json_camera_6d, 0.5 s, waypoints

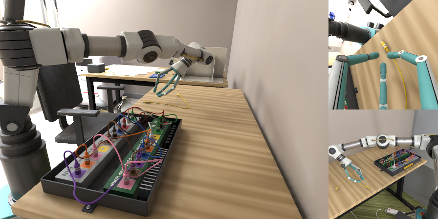R -35 -87 1027, -68 73 8, 70 61 38, 21, tips 0 -17 200, 14 9 199, -14 9 200. Base. Camera 346, 2 -93 -36
{"arm": {"position": [-0.035, -0.087, 1.027], "rotation": [-0.235, -0.314, 0.920, 0.696, 0.606, 0.385], "gripper": 0.021, "thumb": [0.000, -0.017, 0.200], "index": [0.014, 0.009, 0.199], "middle": [-0.014, 0.009, 0.200]}, "base": [0.000, 0.000, 0.000]}

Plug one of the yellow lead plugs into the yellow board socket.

{"arm": {"position": [-0.086, -0.049, 1.041], "rotation": [0.007, -0.361, 0.932, 0.688, 0.678, 0.258], "gripper": 0.021, "thumb": [0.000, -0.017, 0.200], "index": [0.014, 0.009, 0.199], "middle": [-0.014, 0.008, 0.200]}, "base": [0.000, 0.000, 0.000]}
